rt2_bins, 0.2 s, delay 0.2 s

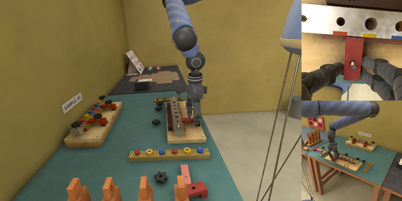R 477 -131 50, 1 -2 -100, 14 -99 3, 30, tips 0 -26 176, 15 27 178, -15 26 178. Camera 511 585 426, 21 -91 -36, -98 -19 -9

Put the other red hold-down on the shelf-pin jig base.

0 128 129 140 128 128 128 197 128 127 128 128 128 128 128 128 128
